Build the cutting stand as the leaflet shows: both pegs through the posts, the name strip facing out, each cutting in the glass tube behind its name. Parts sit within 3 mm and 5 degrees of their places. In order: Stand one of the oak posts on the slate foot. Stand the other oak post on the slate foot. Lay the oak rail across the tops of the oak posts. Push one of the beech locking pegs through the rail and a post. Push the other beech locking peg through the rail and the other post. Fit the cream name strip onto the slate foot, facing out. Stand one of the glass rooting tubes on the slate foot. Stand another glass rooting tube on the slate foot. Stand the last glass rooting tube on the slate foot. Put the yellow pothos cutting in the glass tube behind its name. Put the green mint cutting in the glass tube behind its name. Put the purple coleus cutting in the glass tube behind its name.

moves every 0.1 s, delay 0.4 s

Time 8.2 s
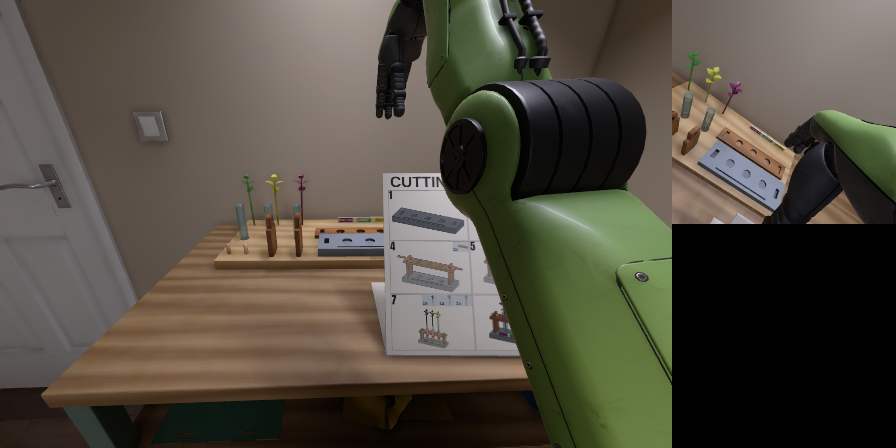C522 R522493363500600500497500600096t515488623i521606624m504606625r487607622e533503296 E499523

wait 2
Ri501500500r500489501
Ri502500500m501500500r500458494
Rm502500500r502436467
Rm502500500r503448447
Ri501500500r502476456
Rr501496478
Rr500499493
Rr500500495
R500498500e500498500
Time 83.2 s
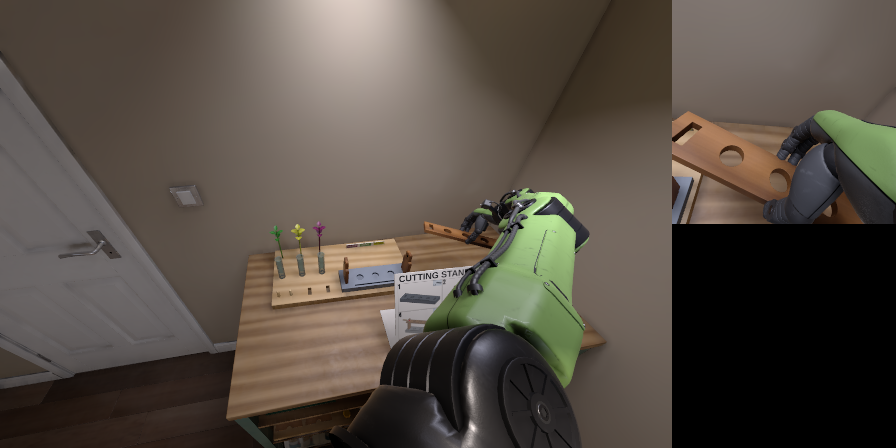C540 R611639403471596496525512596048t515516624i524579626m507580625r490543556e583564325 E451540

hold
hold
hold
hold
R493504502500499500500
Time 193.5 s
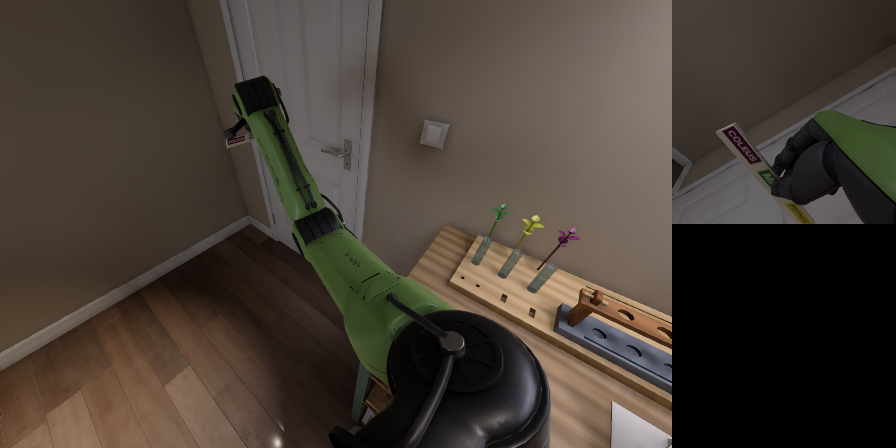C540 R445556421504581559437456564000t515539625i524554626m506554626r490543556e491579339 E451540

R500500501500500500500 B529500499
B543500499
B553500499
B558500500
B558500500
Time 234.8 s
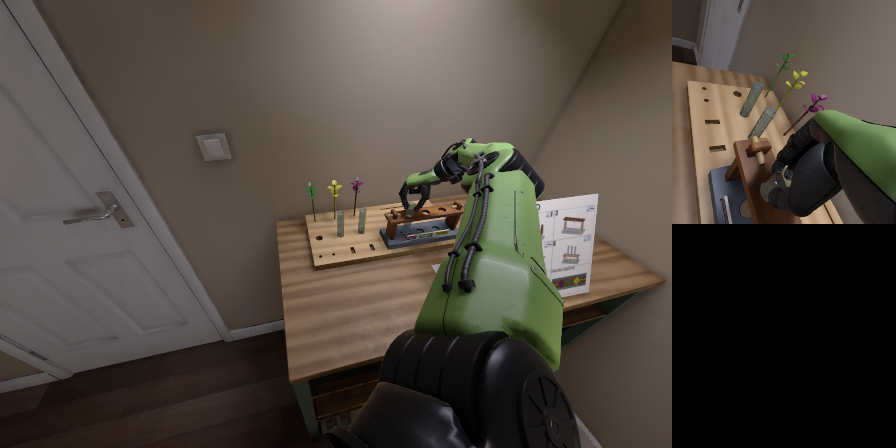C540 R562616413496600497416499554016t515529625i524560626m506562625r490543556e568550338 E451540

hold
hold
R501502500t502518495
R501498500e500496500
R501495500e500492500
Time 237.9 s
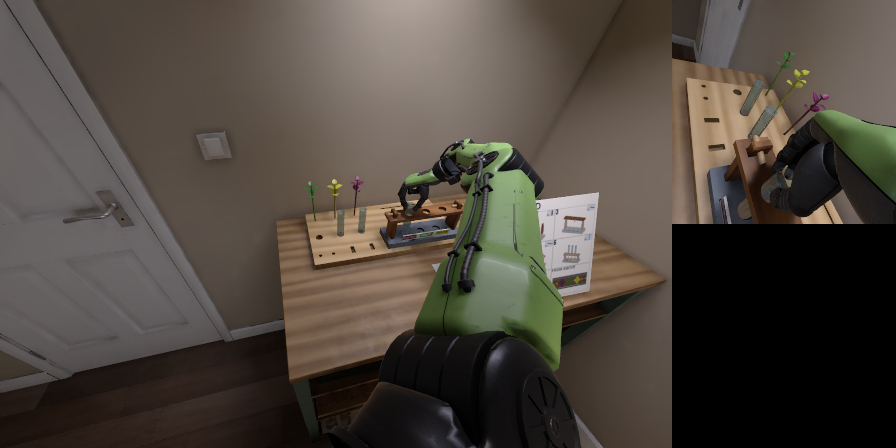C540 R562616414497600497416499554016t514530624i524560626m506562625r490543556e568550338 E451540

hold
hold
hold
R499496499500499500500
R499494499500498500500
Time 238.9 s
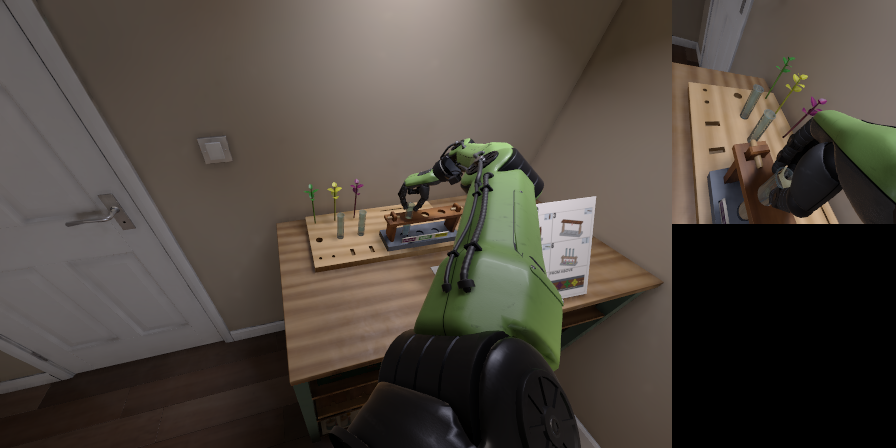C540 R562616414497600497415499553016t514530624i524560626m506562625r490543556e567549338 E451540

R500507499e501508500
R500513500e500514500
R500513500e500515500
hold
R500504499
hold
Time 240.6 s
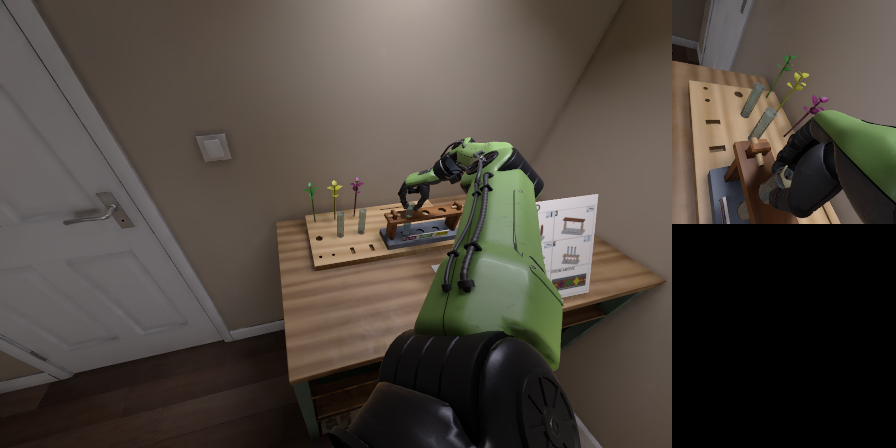C540 R562615414497600497415499553016t514530624i524560626m506562625r490543556e567549338 E451540

R501499500500502501500
R502500500500503501500
R501500501499503500500
R500500500
hold
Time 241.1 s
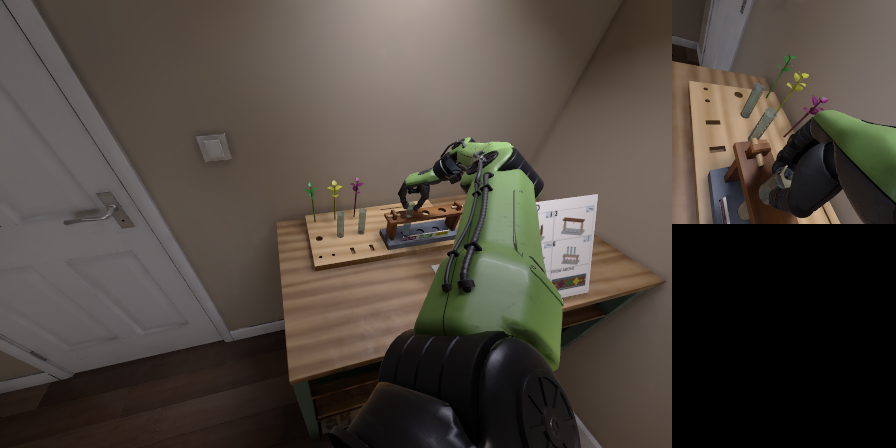C540 R562615414496600497416498554016t514530624i524560626m506562625r490543556e568550338 E451540

hold
hold
hold
R500504500e501504499
R500508500e501509499
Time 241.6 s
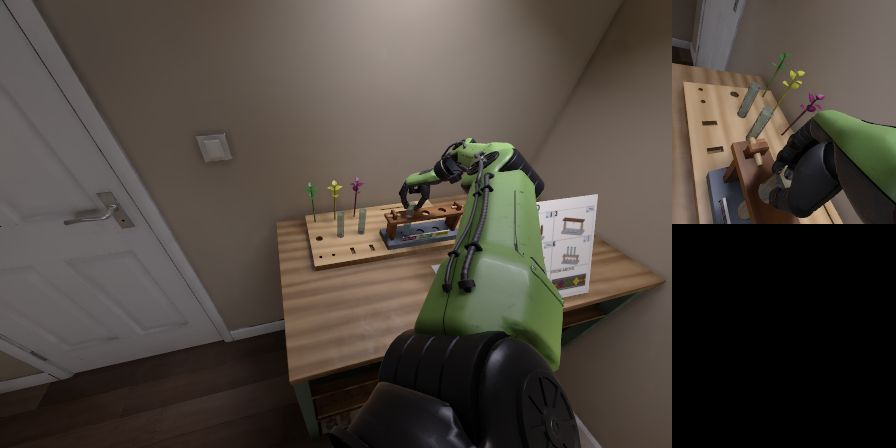C540 R562616414496600496417499556016t514530624i524560626m506562625r490543556e568550338 E451540

R500509500e501510500
R500505500
hold
hold
hold
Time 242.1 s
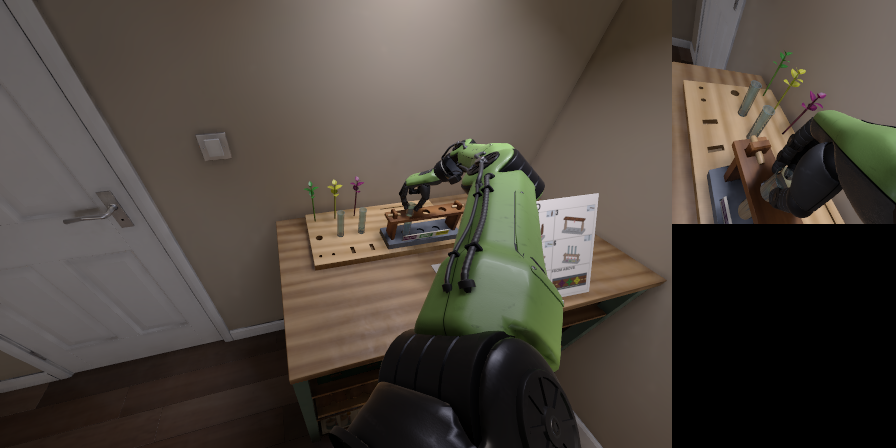C540 R562615414496600497417498556016t514530624i524560626m506562625r490543556e567550338 E451540

hold
R501502499
R501498499e502495499
R500494500t502518495i498488496m500493497e502491499
R500492500e501491499
hold
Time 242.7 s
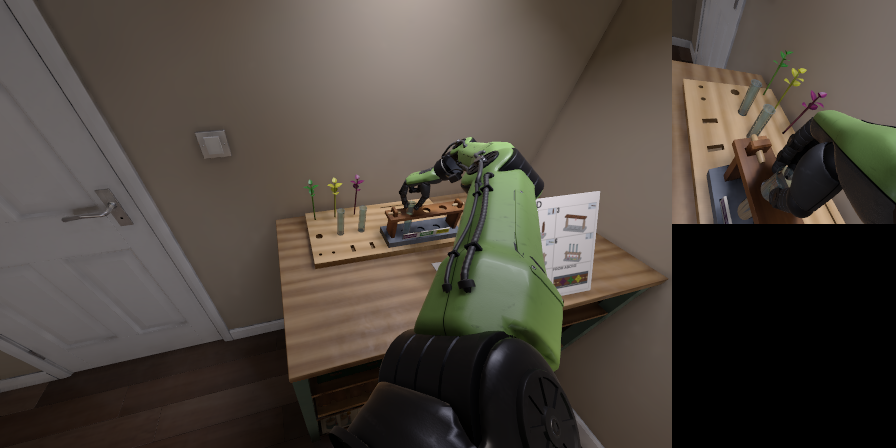C540 R562615414496600497417498556016t514530624i524560626m506562625r490543556e567549339 E451540

hold
hold
hold
hold
hold
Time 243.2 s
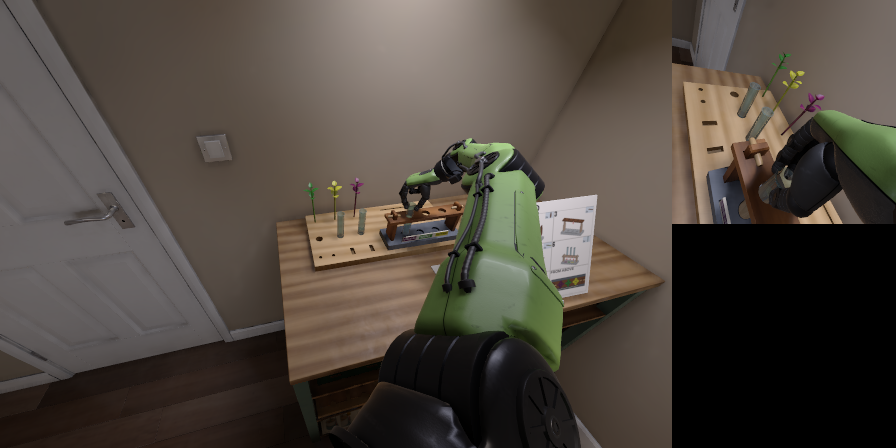C540 R562616414496600497417499556016t514529624i524559626m506562625r490543556e568550338 E451540

R498499499501498500500
R498499499501497499500
hold
R499500499
hold
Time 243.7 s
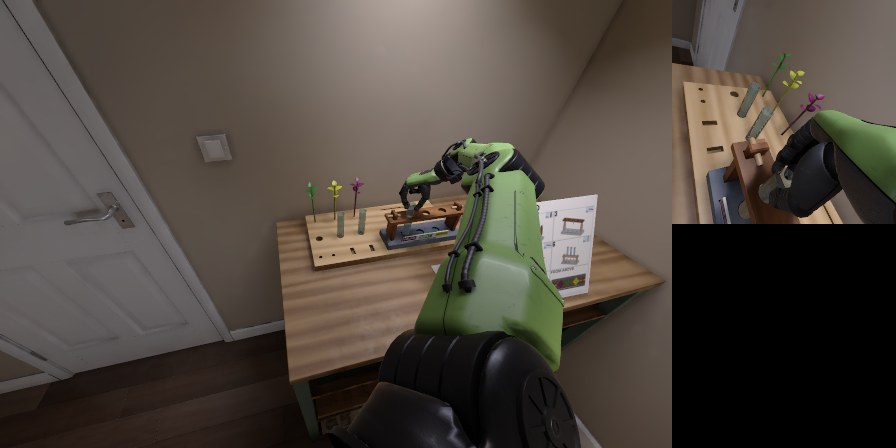C540 R562616414496600497417498555016t514529624i524559626m506562625r490543556e568550338 E451540

hold
hold
R500503500e500504500
R500508500e500509500
R500510499e500511500
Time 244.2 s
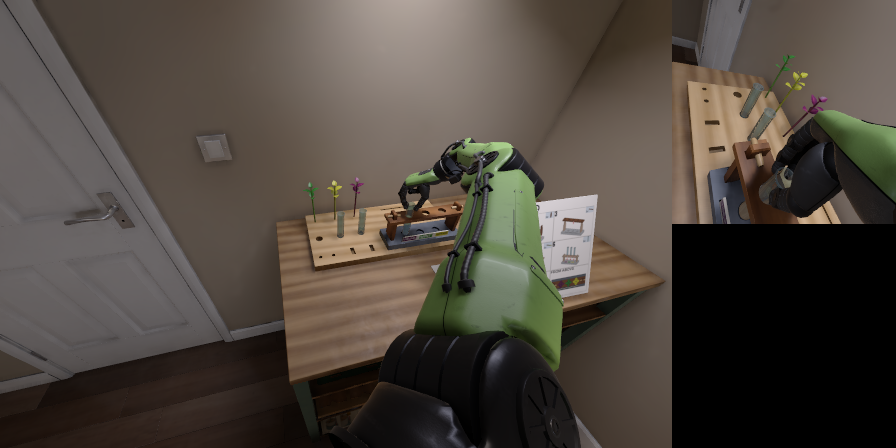C540 R562616414497600497416499554016t514529624i524559626m506562625r490543556e567549338 E451540

R500506500e499507500
hold
hold
hold
R500501499
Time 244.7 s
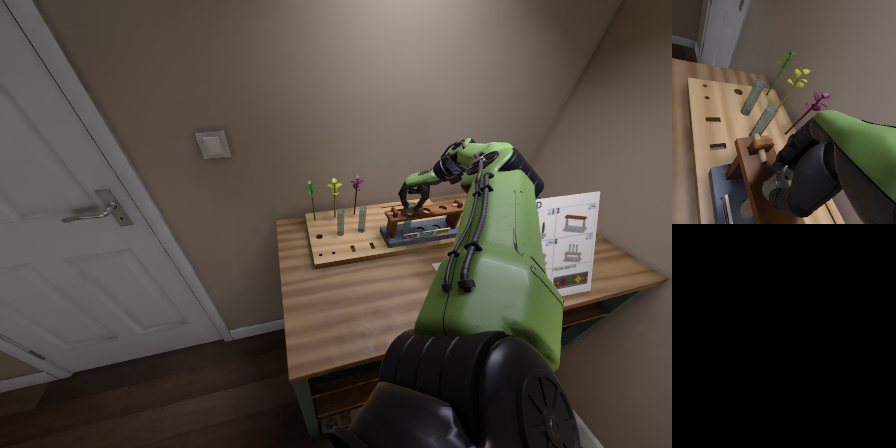C540 R562615414497600497416499554016t514529624i524559626m506562625r490543556e567549338 E451540

R500497499e500495500
R500494500e500492500
R500494500e500493500
hold
hold
hold
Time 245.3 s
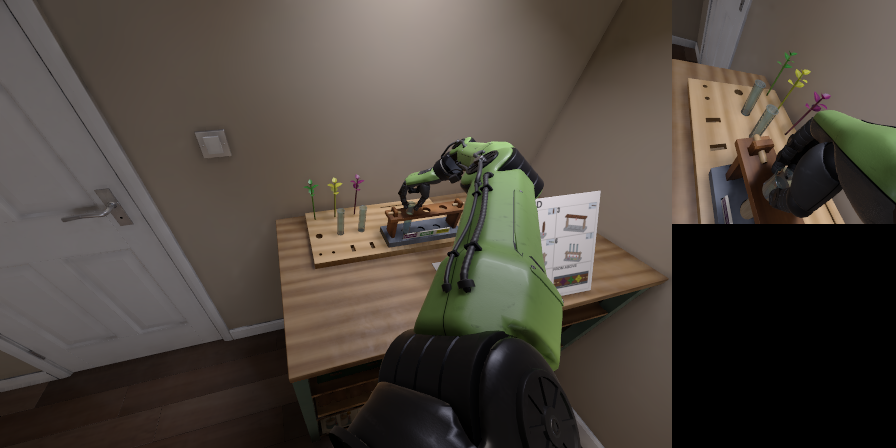C540 R562616414497600497416499554016t514529624i524559626m506562625r490543556e567549338 E451540

R500500500499501500500
R499499500499502500500
R499498500499503500500
R500498501499503500500
R500499500
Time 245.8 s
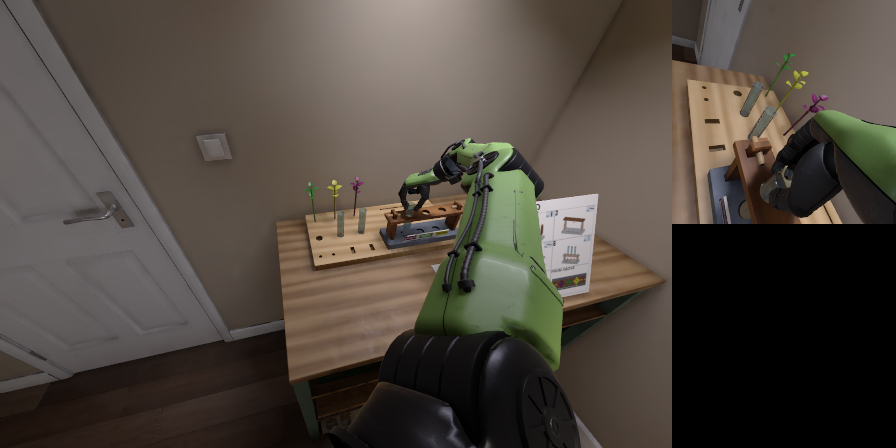C540 R562616414497600497416499554016t514529624i524559626m506562625r490543556e567550338 E451540

hold
hold
R500501499
R500505499e500506500
R500508500e500510500
R500506500e500509500
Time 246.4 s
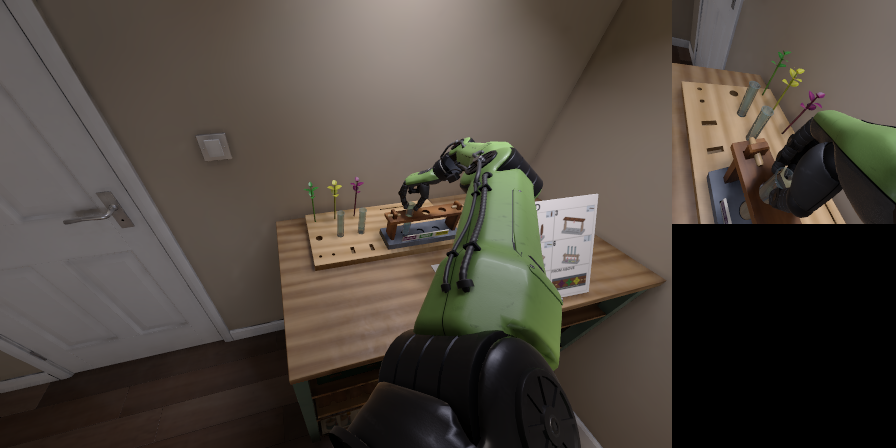C540 R562616414496600495418500557016t514529624i524559626m506562625r490543556e567549338 E451540

hold
hold
hold
R500502499
R500497499
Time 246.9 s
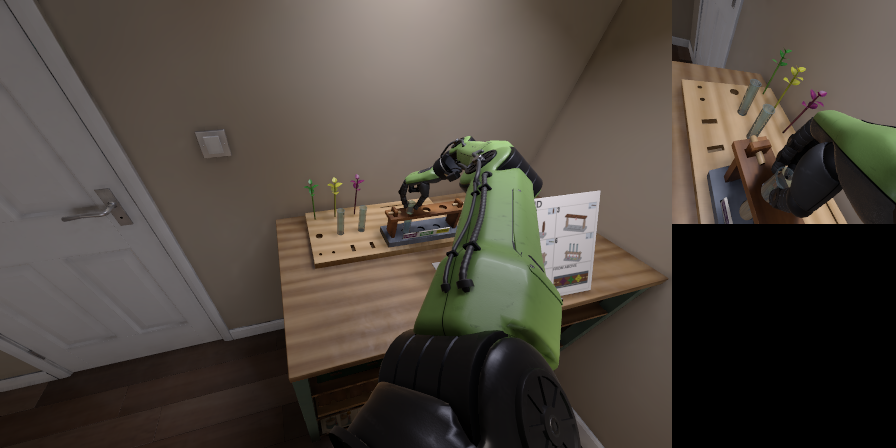C540 R562614414496600495418500557016t514529624i524559626m506562625r490543556e567549339 E451540

R500494499e501493500
R500493500
hold
hold
Rt503518495i498487495
hold
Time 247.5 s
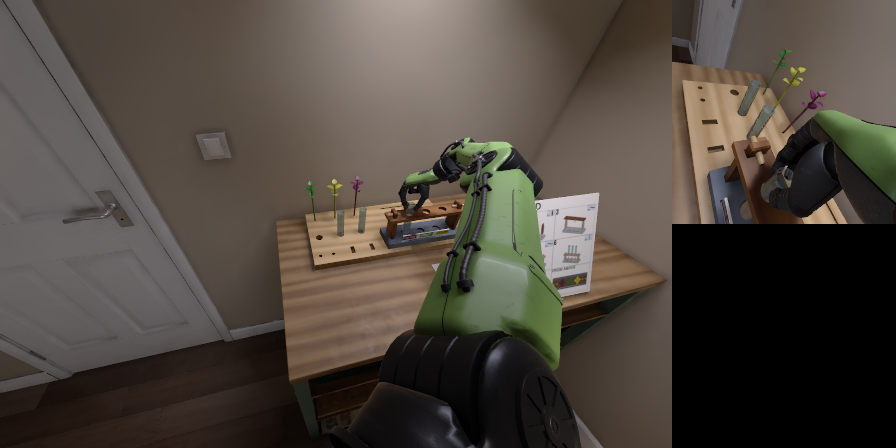C540 R562616414496600495418500557016t514529624i524559626m506562625r490543556e567549338 E451540

hold
R500499498500500501500
R501500497500499501500
hold
Rt504519494
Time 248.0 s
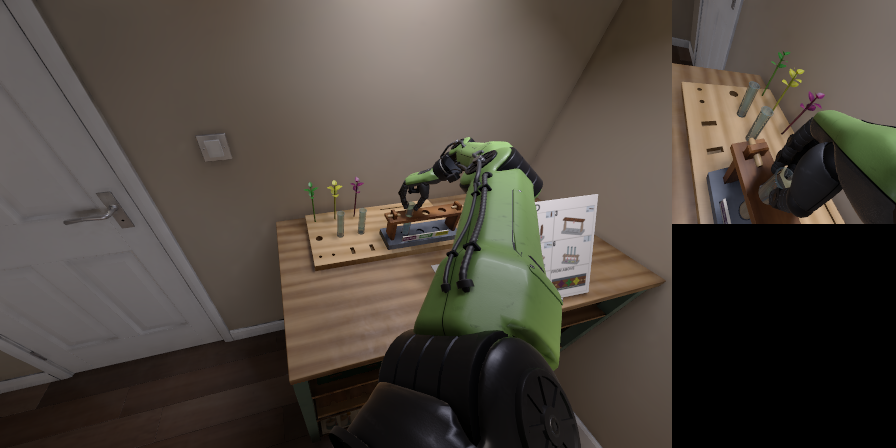C540 R562615414496600495418500557016t514529625i525559626m506562625r490543556e567549338 E451540

hold
hold
R500500499
R500503499e500504500
R500508500e500509500
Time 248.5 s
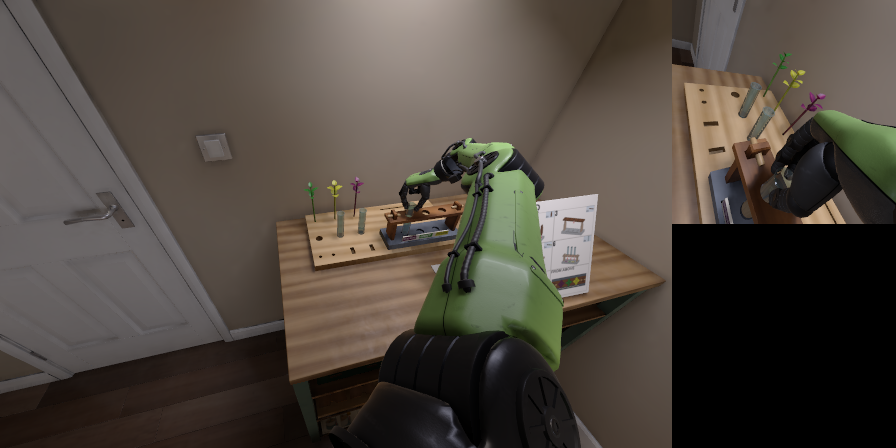C540 R562616413495600495418499557016t514529625i525559626m506562625r490543556e567550338 E451540

R500509500e500510500
hold
Rm501495498
hold
hold
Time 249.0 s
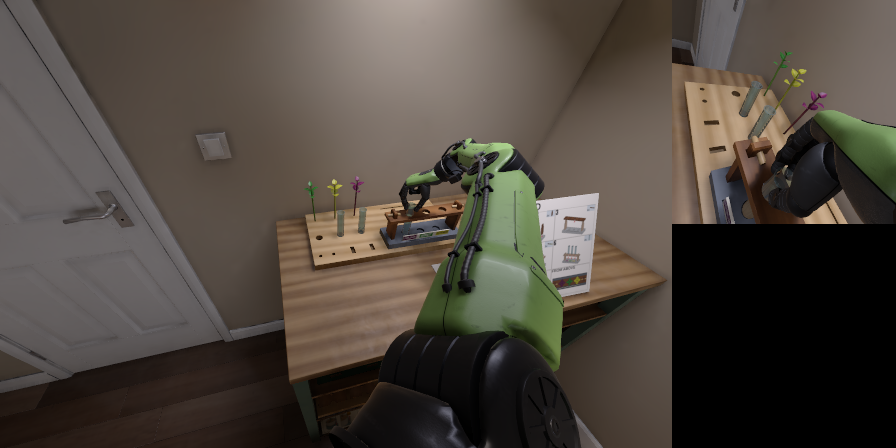C540 R562616413495600495418499557016t515529625i525559626m506562625r490543556e567550338 E451540

R500500500
R500499500
R500499501500501501500
R500499501500503502500
hold
R500499500
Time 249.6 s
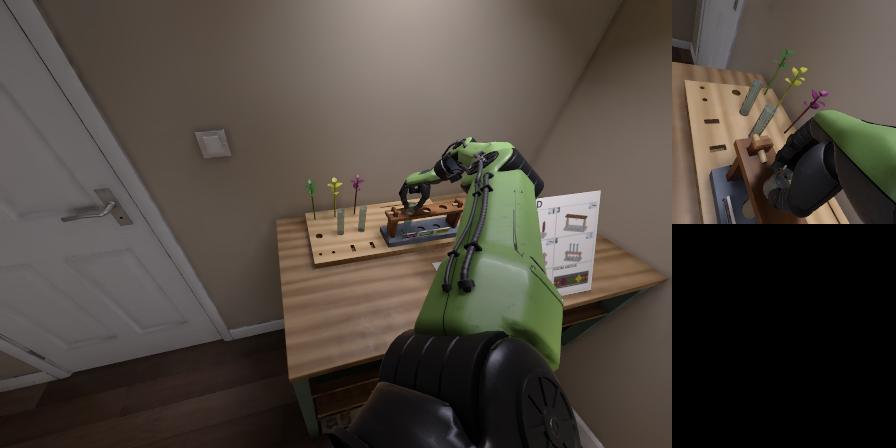C540 R562615413495600495418499557016t515529625i525559626m507562625r490543556e567549338 E451540

hold
hold
R499500500501498499500
R499499499502496499500
R499499499502496499500
hold
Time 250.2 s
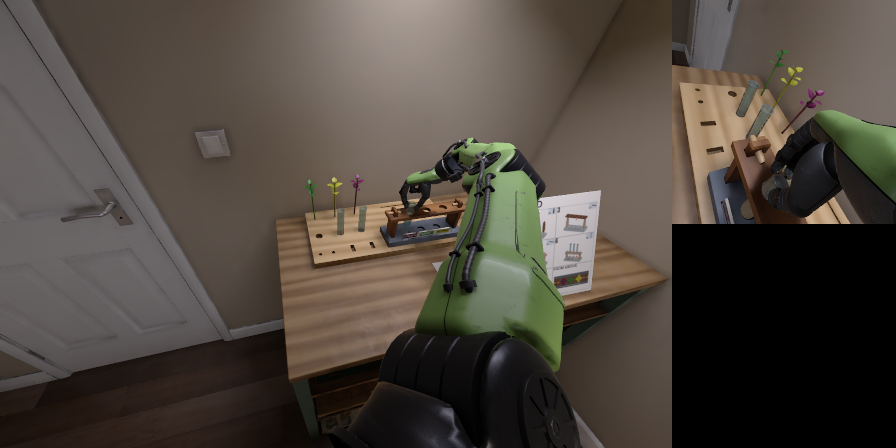C540 R562615414494600495419498559016t515529625i525559626m507562625r490543556e568550338 E451540

hold
hold
hold
hold
R500500500500499499500
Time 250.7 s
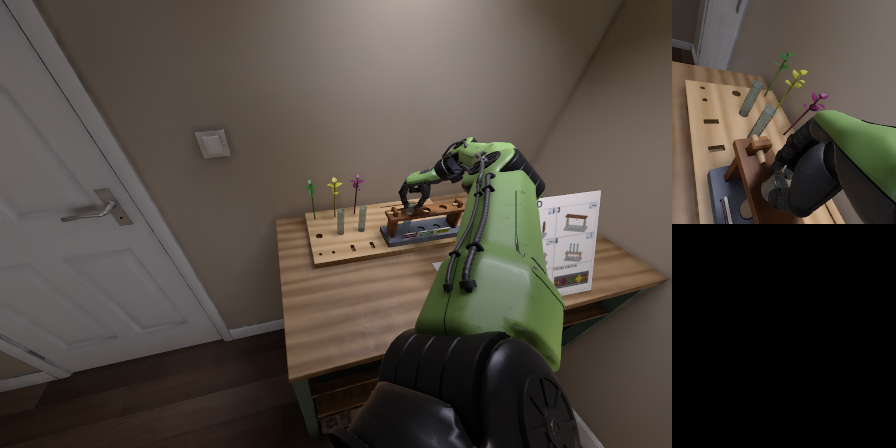C540 R562615414495600497417497555016t515529625i525559626m507562625r490543556e568550338 E451540

hold
R499501500
R499502500500501500500
R500502500
R500502500
R500502500
Rt504519494
hold
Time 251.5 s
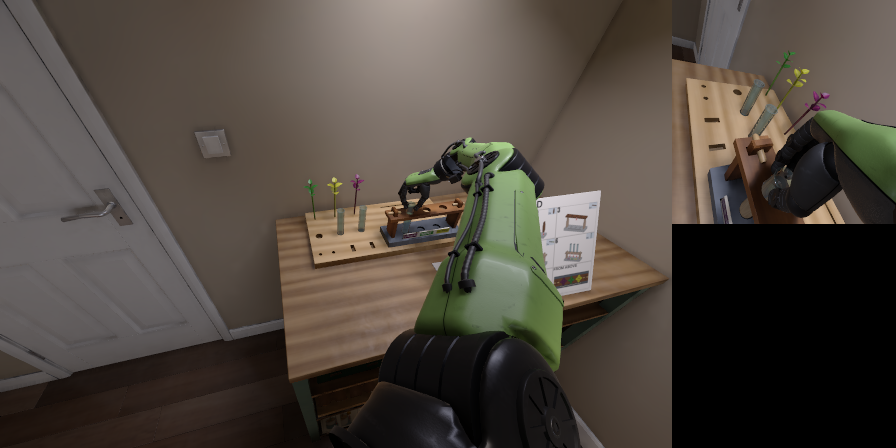C540 R562616414496600497417498555016t515529625i525559626m507562625r490543556e568550338 E451540

hold
Rt502510498i498494498m500497499
Rt499500500i500499500m500500501
Rt500498500i500501500m500502500
Rt500498500i500503500m500503500
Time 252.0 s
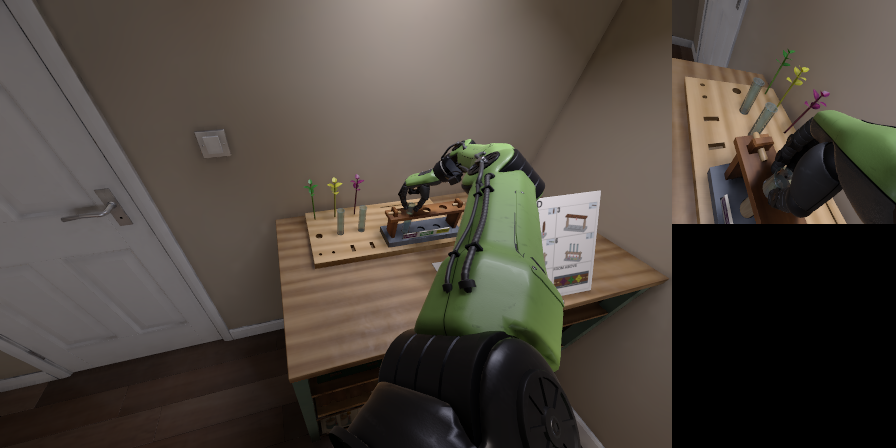C540 R562616414496600497417498555016t515529625i525559626m507562625r490543556e568550338 E451540

Rt500497499i500504499m500504499
Rt500493500i501512500m500508500r500499502
Rt500493500i499512500m500508501r500498506
Rt500496500m499506501r500497507
Rm499503500r500498506
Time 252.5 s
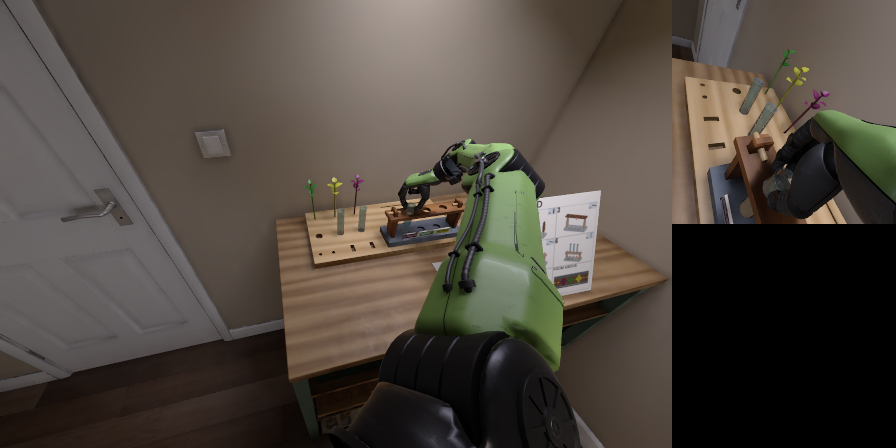C540 R562616414496600497417498555022t515526625i525562626m507565625r490543556e568550338 E451540

Rr500499504
Rr500500503
hold
hold
hold
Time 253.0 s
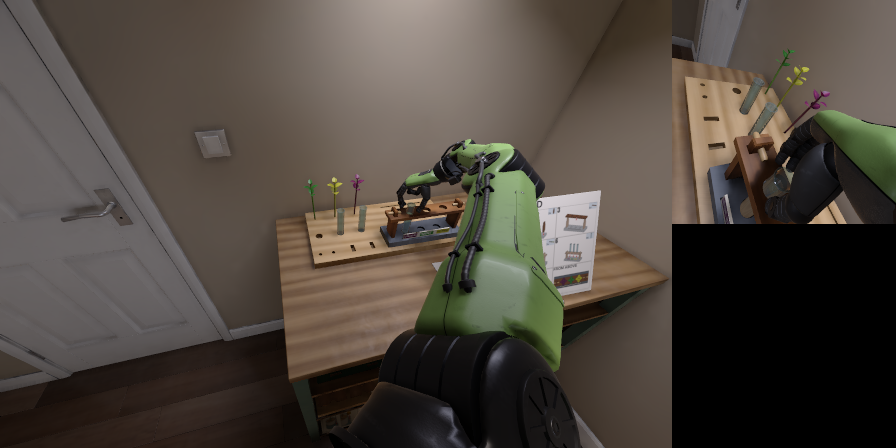C540 R562616414496600497417498555038t515520624i524574626m506573625r490540564e568550338 E451540

R500492500
R500484500499499501500t500497500i500502500m500503500
R498478500498499501500
R493477501498499502500
R480480505499500502500
R465486510500500503500
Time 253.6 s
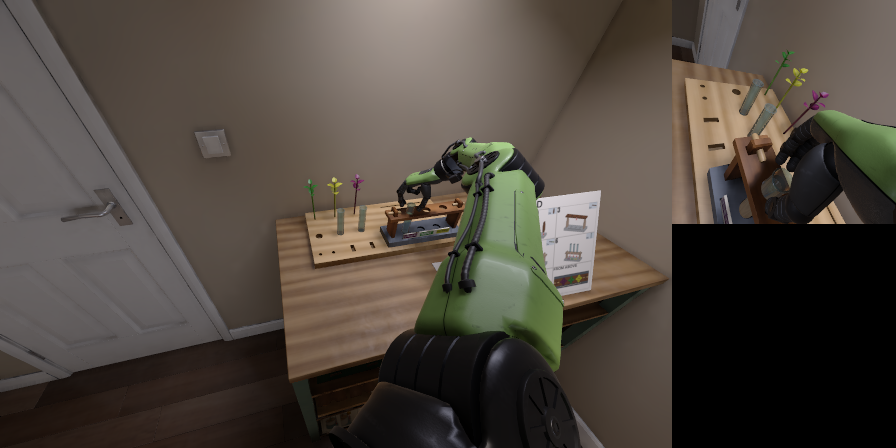C540 R562613414495600497416498555039t515520624i524574626m506574625r490540566e567549338 E451540

R450495512500502504500
R441502510499505504500
R437510505498507504500
R437514500498508504500
R437516496498509503500
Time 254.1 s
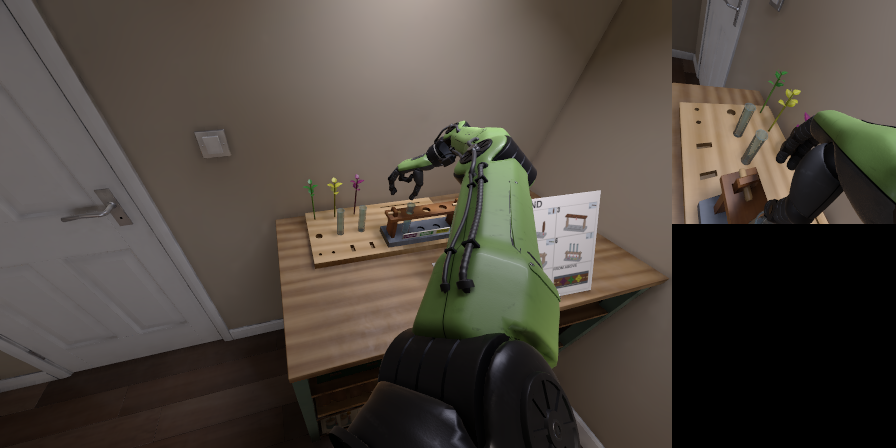C540 R548605418491599495417495555044t515517624i524576626m506576625r490540566e562544340 E451540

R439516493499509501500
R448515495501508498500
R461513498504508497500
R478511501504507497500
R492509503504505498500
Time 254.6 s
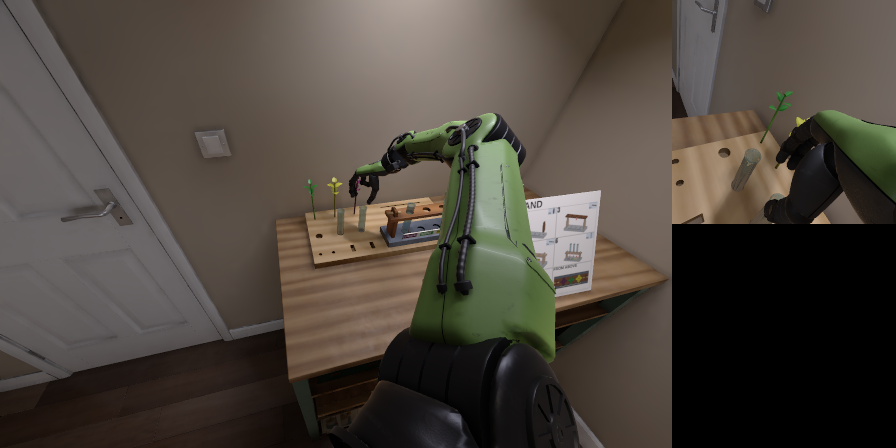C540 R515612417485599493426494567044t515517624i524576626m506576625r490540566e555536342 E451540

R499505502
R500502501501501500500
R500500500
hold
hold
